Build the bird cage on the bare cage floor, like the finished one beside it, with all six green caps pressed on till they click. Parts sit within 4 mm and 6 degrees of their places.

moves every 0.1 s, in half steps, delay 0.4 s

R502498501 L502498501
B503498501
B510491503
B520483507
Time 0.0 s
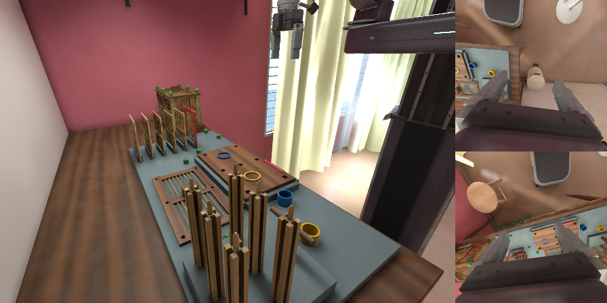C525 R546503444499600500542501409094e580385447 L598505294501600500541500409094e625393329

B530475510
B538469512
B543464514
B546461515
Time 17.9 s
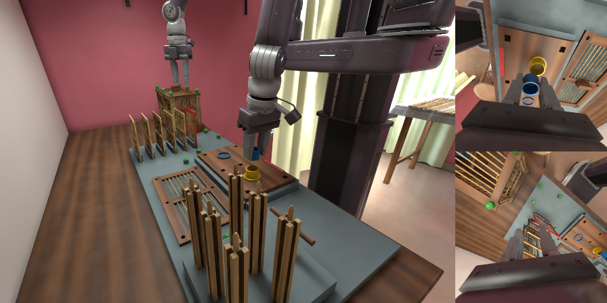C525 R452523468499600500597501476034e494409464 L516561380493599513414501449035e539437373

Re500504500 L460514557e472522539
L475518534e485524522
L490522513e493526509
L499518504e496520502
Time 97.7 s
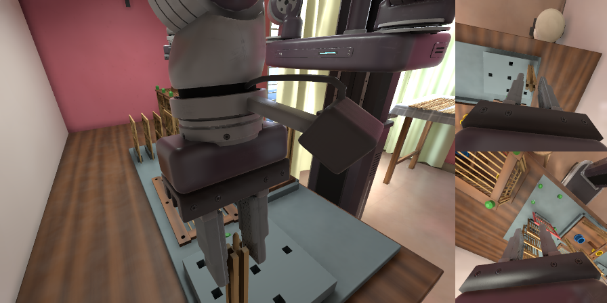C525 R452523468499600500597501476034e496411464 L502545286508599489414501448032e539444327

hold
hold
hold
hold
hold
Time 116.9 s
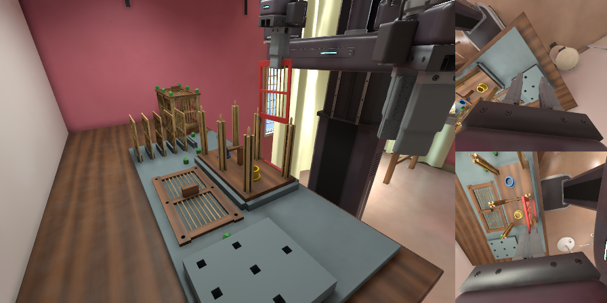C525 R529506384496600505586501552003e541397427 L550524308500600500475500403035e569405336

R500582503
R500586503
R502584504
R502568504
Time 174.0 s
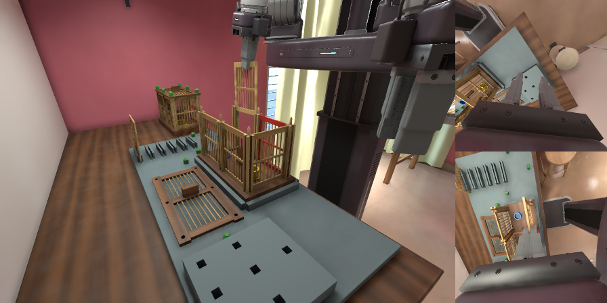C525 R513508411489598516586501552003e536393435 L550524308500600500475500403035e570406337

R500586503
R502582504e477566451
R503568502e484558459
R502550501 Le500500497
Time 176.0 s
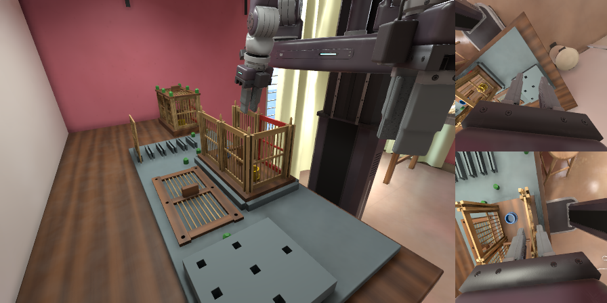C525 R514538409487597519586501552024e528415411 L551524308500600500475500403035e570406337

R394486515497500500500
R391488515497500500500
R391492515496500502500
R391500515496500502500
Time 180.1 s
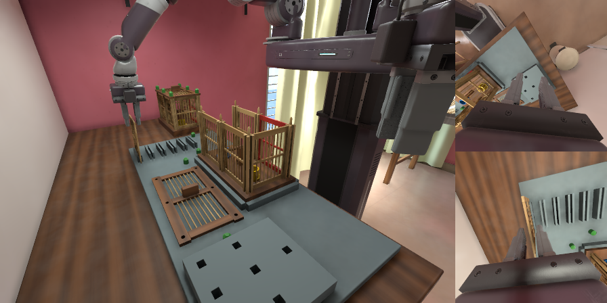C525 R417550421488599508586506551024e475449434 L550524308500600500475500403035e570406337

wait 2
R503484502
R503466502
R504450501
R509442502500502500500
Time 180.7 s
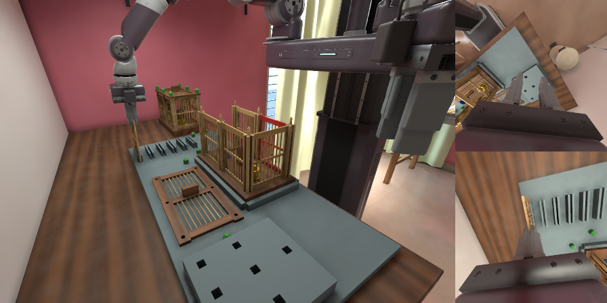C525 R417550421488599508586506551003e475449434 L550524308500600500475500403035e570406337

R524446501497512500500
R541456500496524499500
R552460498496530499500
R557460499497532498500
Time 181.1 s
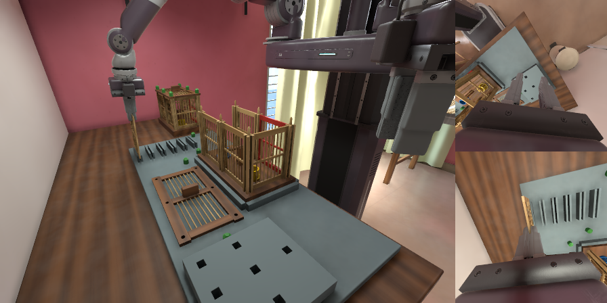C525 R417544421488599508586506551003e476444434 L550524308500600500475500403035e570406337

R558460498497534498500
R560462499495536496500
R560462499495536496500
R560462499497536498500
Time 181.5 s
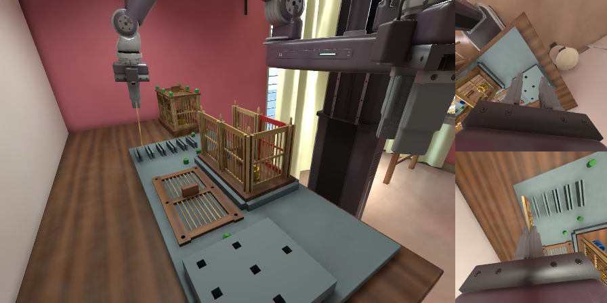C525 R423535421488599507591508540003e481431435 L550524308500600500475500403035e570406337

R558462498497536498500
R560462499497534498500
R560462499497534498500
R558460498497536498500
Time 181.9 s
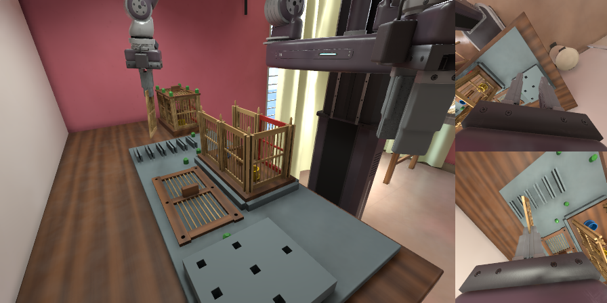C525 R437526420491599506599508512003e488420435 L550524308500600500475500403035e570406337

R558462498497536498500
R560462499497536498500
R560462499498534496500
R558462498498534496500
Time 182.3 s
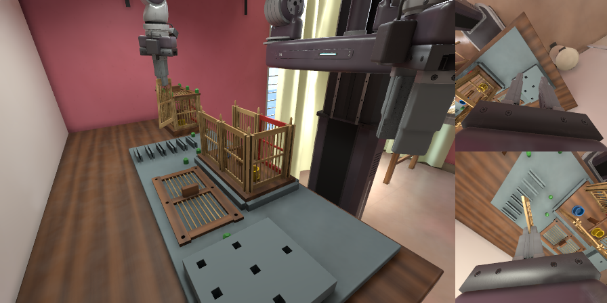C525 R449518420493600506599507486003e497410436 L550524308500600500475500403035e570406337

R558462498498536496500
R558462500498536496500
R560462499498536496500
R560464499498536496500
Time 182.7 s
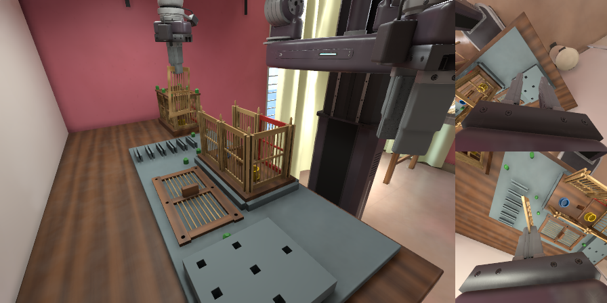C525 R462509419496600505592506460003e507401438 L550524308500600500475500403035e570406337

R558468498500534497500
R557470499500534497500
R555474498499534494500
R550480499499530494500
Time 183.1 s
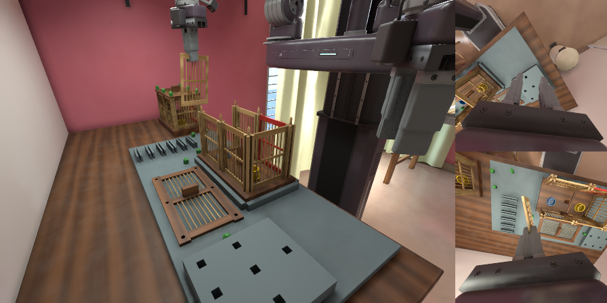C525 R474501419499600504578503437003e517394442 L550524308500600500475500403035e570406337

R531496499500518497500
R514508501500510500500
R506512502500504500500
R503508502
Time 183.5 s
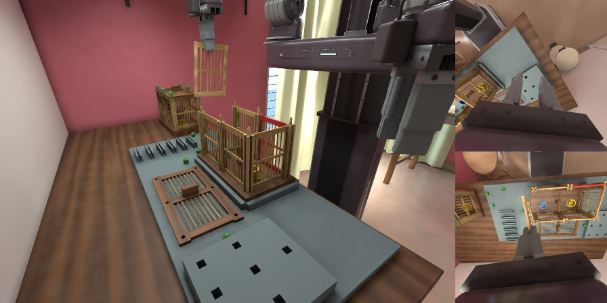C525 R487495418502600503559501419003e527390445 L550524308500600500475500403035e570406337

R502504501
hold
hold
hold
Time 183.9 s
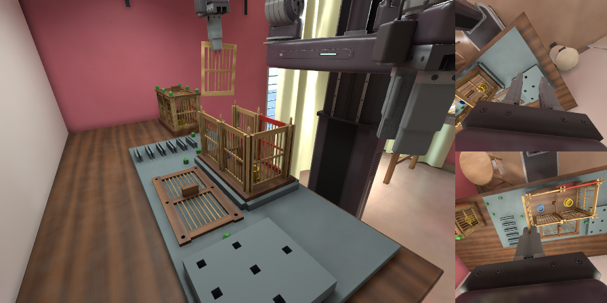C525 R491495418503600503551501414003e529389446 L550524308500600500475500403035e570406337

hold
hold
hold
R500500503
hold
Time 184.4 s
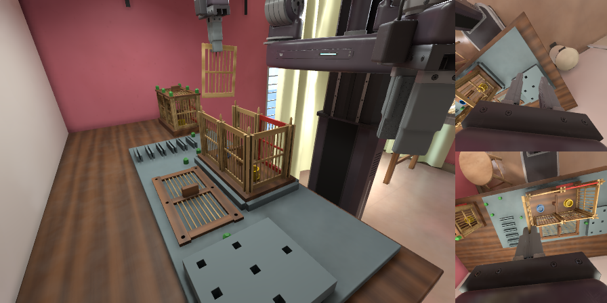C525 R491496417503600503551501414003e529390445 L550524308500600500475500403035e570406337

R502498504
hold
hold
hold
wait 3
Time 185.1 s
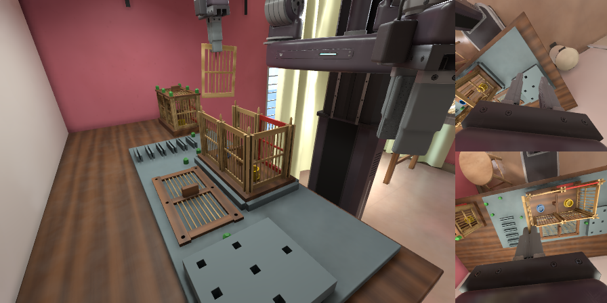C525 R491496418503600503551501414003e529390445 L550524308500600500475500403035e570406337

hold
R502508501
R502518501
R502522501
R500522503
R500520503
R502516501
R503512502
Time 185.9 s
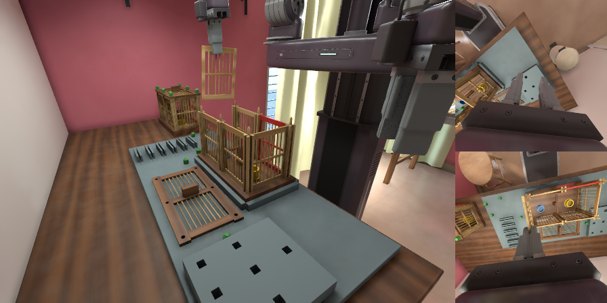C525 R491498418503600503551501414003e527390444 L550524308500600500475500403035e570406337

R502510504
R502508504
R505504504
R505506504
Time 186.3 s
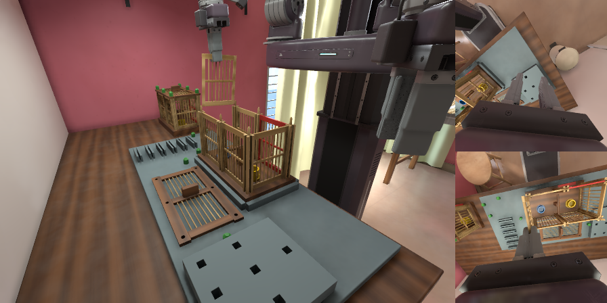C525 R491503417503600503551501414003e524392442 L550524308500600500475500403035e570406337

R502508501
R498508499500500497500
R497508500501500496500
R499506502
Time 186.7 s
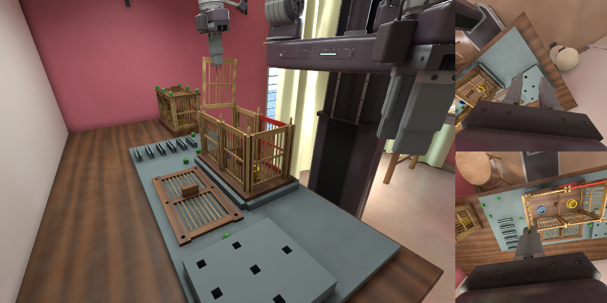C525 R491505418503600503551501414003e523393442 L550524308500600500475500403035e570406337

hold
hold
hold
hold
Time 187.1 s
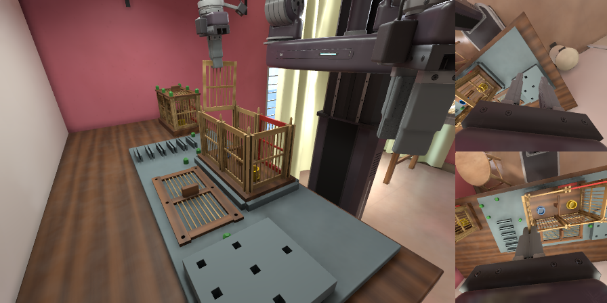C525 R491507417505600503551500414003e521394440 L550524308500600500475500403035e570406337

R496514499504500495500
R491530495505500491500
R491546495503500492500
R496558499502500497500
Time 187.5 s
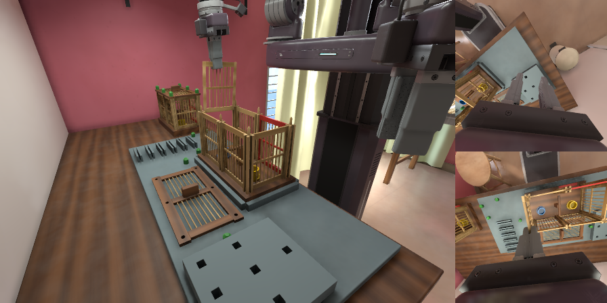C525 R491508417505600503551500414003e521394440 L550524308500600500475500403035e570406337

R499572502
R502580501
R502584501
R500584503
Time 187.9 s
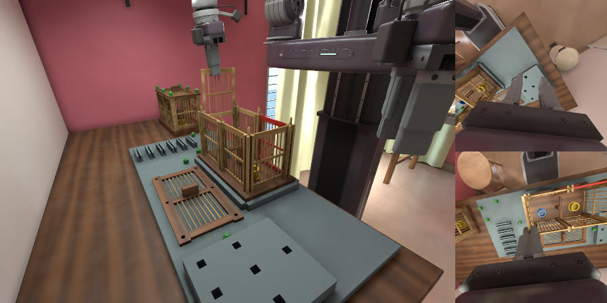C525 R489514416510599506551500414003e514399435 L550524308500600500475500403035e570406337

R502570504
R503548502
R502524501
hold
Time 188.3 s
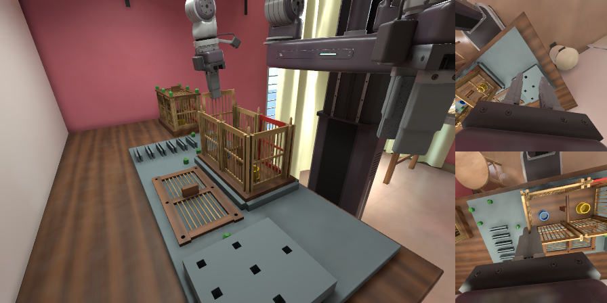C525 R489532416511599507551500414003e504410428 L551524308500600500475500403035e570406337

R502500501
hold
R500500503500500500521
hold
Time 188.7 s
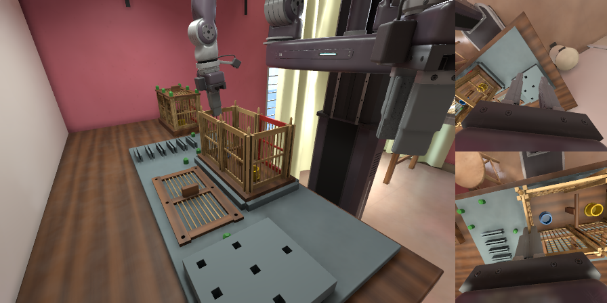C525 R489543416510599507551500414003e499419424 L550524308500600500475500403035e570406337

hold
R502498501
R502496501
R500482500
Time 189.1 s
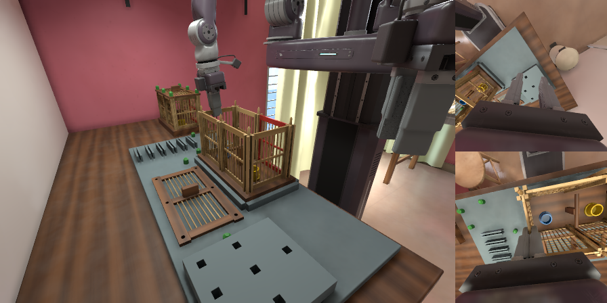C525 R489543416510599507551500414020e499419424 L550524308500600500475500403035e570406337

R497466498
R494454488
R491448473499500502510
R486454450
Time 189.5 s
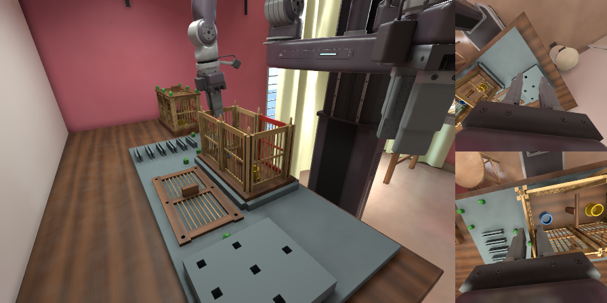C525 R489543416510599507551500414024e499419424 L550524308500600500475500403035e570406337

R479470430499502502500
R474500413498502503500
R472528406
R474548410498500503500
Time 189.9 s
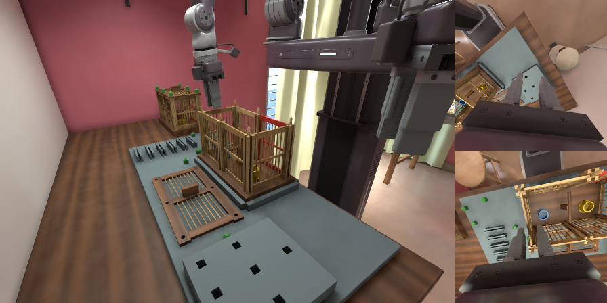C525 R488536414510599506551500414025e503413426 L550524308500600500475500403035e570406337

R476560415496500505500
R476566417495502506500
R477568420
R478572424495500503500
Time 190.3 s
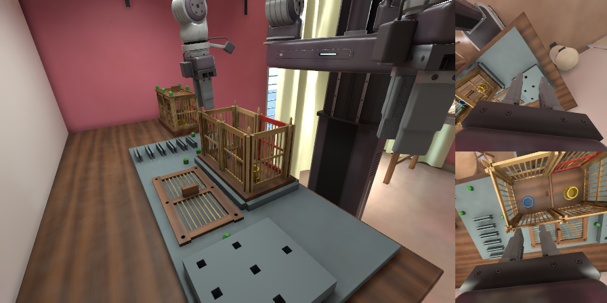C525 R483532397508600506551501414034e504417417 L551524308500600500475500403035e570406337

R479578430495500503500
R482584442
R487584459498500503500
R492568478
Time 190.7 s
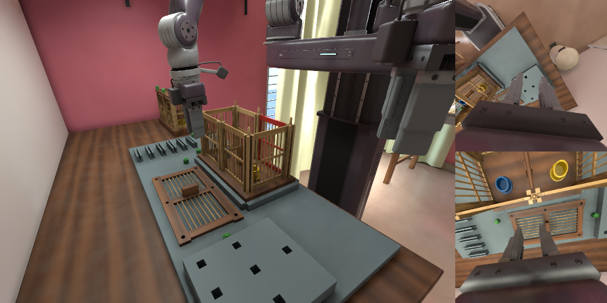C525 R478545378506600505550501413034e501434405 L550524308500600500475500403035e570406337

R496546492
R500526500496500502500
R500514503
R500506503
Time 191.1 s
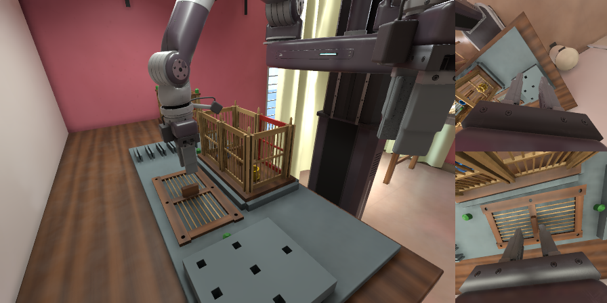C525 R474563364504600504550501413034e500456398 L550524308500600500475500403035e570406337

hold
hold
hold
hold
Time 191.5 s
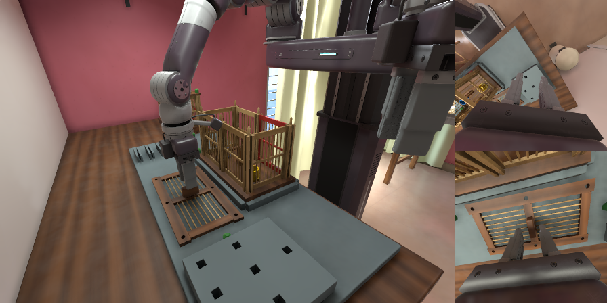C525 R473572361503600502550500413034e500463397 L551524308500600500475500403035e570406337

R502510504
R503522502
R503526502
R502524501
R502516504
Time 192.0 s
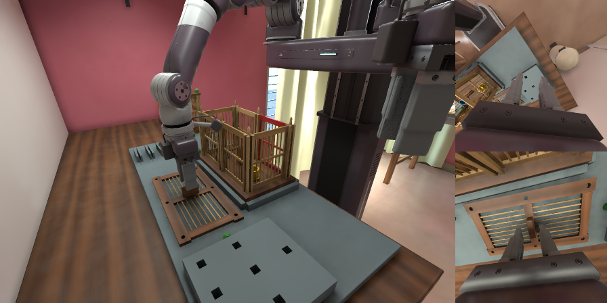C525 R473573361503600502550500413034e500464397 L551524308500600500475500403035e570406337

R500508503
hold
hold
R502498501499502502466
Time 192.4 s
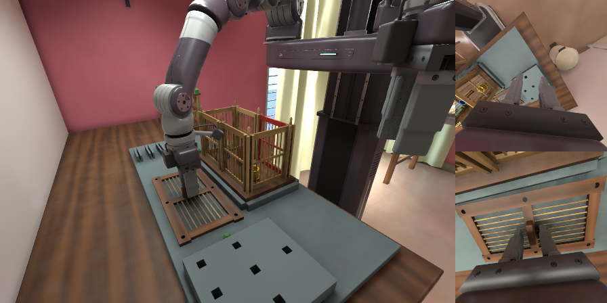C525 R473578361503600502550500413034e500469397 L550524308500600500475500403035e570406337

hold
R502498504500500500500
hold
hold
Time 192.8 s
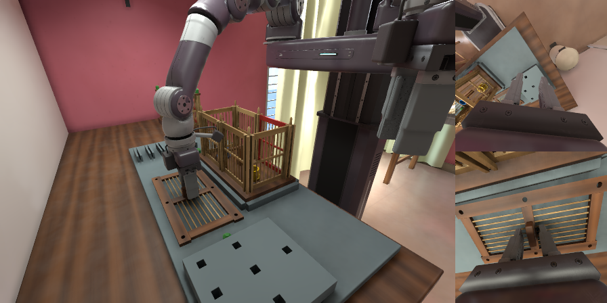C525 R473579361503600502549500413034e500470398 L550524308500600500475500403035e570406337

hold
R500482503
R500464503
R505438504
R509416507
R511402512
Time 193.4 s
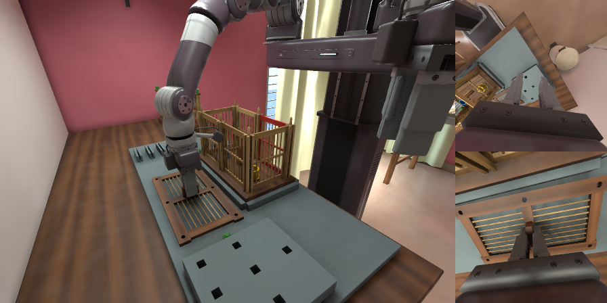C525 R473579361503600502549500413014e500470397 L550524308500600500475500403035e570406337

R513396513
R513394513
R513396513
R514396514
